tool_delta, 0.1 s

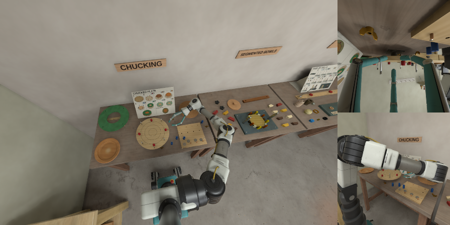R 15 946 479, -79 42 -45, 25 -45 -86, 44, tips 0 -29 200, 25 14 199, -25 14 199. Base. Head -10 58. Camera 1005, 0 85 53, 100 0 0

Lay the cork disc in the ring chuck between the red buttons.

R498502488502502495491t500505500i496497500m504498500 E500500
